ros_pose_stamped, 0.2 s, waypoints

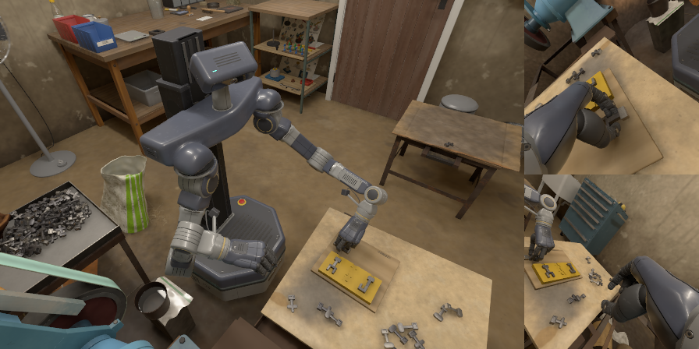R 387 -300 713, 41 22 -88, 79 40 47, 11, tips 15 29 124, 15 65 125, 6 44 74, -10 41 66, -21 39 59. L 516 51 469, -8 -4 -100, 18 98 -6, 15, tips 15 -34 122, 22 -63 126, 7 -65 124, -9 -41 59, -21 -38 54. Base. Camera 601 -646 1424, -40 62 -67, 85 53 -2
right_pose: {position: {x: 0.3870, y: -0.2996, z: 0.7134}, orientation: {x: 0.509, y: 0.827, z: 0.207, w: 0.124}}
right_gripper: {position: 0.0109}
right_thumb: {thumb_x: 0.0146, thumb_y: 0.0286, thumb_z: 0.1240}
right_index: {index_x: 0.0154, index_y: 0.0650, index_z: 0.1254}
right_middle: {middle_x: 0.0061, middle_y: 0.0438, middle_z: 0.0741}
right_ring: {ring_x: -0.0096, ring_y: 0.0406, ring_z: 0.0656}
right_little: {little_x: -0.0210, little_y: 0.0394, little_z: 0.0594}
left_pose: {position: {x: 0.5161, y: 0.0506, z: 0.4690}, orientation: {x: -0.092, y: -0.995, z: 0.025, w: 0.040}}
left_gripper: {position: 0.0153}
left_thumb: {thumb_x: 0.0147, thumb_y: -0.0336, thumb_z: 0.1219}
left_index: {index_x: 0.0217, index_y: -0.0626, index_z: 0.1262}
left_middle: {middle_x: 0.0075, middle_y: -0.0651, middle_z: 0.1241}
left_ring: {ring_x: -0.0094, ring_y: -0.0409, ring_z: 0.0585}
left_little: {little_x: -0.0210, little_y: -0.0375, little_z: 0.0542}
base: {forward: 0.0000, left: 0.0000, turn_left: 0.000}

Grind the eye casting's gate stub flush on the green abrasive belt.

right_pose: {position: {x: 0.3871, y: -0.3000, z: 0.7131}, orientation: {x: 0.509, y: 0.827, z: 0.207, w: 0.124}}
right_thumb: {thumb_x: 0.0145, thumb_y: 0.0285, thumb_z: 0.1239}
right_index: {index_x: 0.0153, index_y: 0.0653, index_z: 0.1255}
right_middle: {middle_x: 0.0058, middle_y: 0.0434, middle_z: 0.0745}
right_ring: {ring_x: -0.0096, ring_y: 0.0406, ring_z: 0.0657}
right_little: {little_x: -0.0207, little_y: 0.0394, little_z: 0.0593}
left_pose: {position: {x: 0.5162, y: 0.0507, z: 0.4690}, orientation: {x: -0.092, y: -0.995, z: 0.025, w: 0.040}}
left_gripper: {position: 0.0298}
left_thumb: {thumb_x: 0.0137, thumb_y: -0.0272, thumb_z: 0.1231}
left_index: {index_x: 0.0220, index_y: -0.0609, index_z: 0.1259}
left_middle: {middle_x: 0.0089, middle_y: -0.0832, middle_z: 0.1250}
left_ring: {ring_x: -0.0095, ring_y: -0.0401, ring_z: 0.0588}
left_little: {little_x: -0.0206, little_y: -0.0375, little_z: 0.0543}
